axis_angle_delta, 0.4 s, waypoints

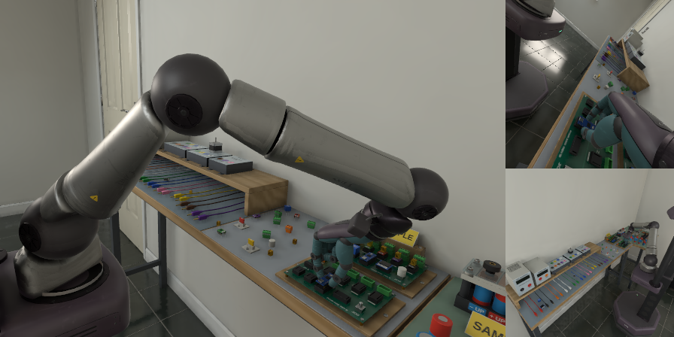R 438 -297 41, 0 5 -100, 2 100 5, 5, tips 15 34 124, 15 62 126, 7 45 62, -10 43 56, -22 42 51. Base. Camera -22 -580 375, 65 72 -24, 75 -66 6

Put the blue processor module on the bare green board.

position: 0.0 0.1 -0.2; rotation: 0.56 0.20 -0.81 0.8; gripper: 0.0; thumb: 0.1 1.0 -0.3; index: 0.2 -1.1 -0.3; middle: 0.0 0.0 0.0; ring: 0.0 0.0 0.0; little: 0.1 -0.1 0.1
base: 0.0 0.0 0.0
